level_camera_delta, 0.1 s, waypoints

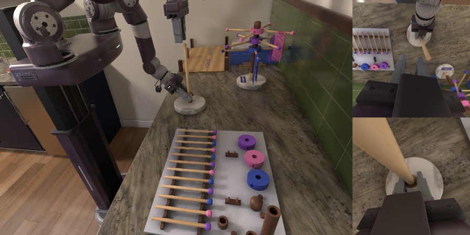R 13 454 817, 69 70 -15, -21 0 -98, 27. L -4 179 773, 0 100 0, 36 0 93, 26. Base. Camera 508, -6 57 82, 99 11 0

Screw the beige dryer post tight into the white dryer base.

R501500501501501500487 L500500499 B500500500
